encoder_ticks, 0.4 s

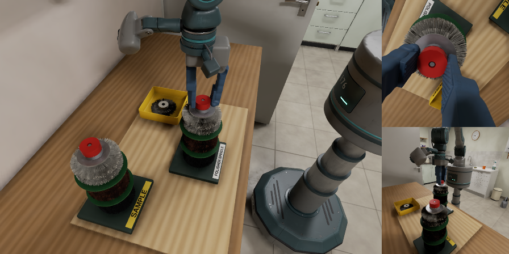R joints -21 47 82 0 50 104, 634 228 1101, 1 0 -100, 99 12 1, 34. Torso joints 387. Camera 604 626 1443, 7 -67 -74, -99 -11 1
1812,2584,2986,2049,2614,3231,34,387

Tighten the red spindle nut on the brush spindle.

1822,2572,3012,2043,2602,3824,0,387
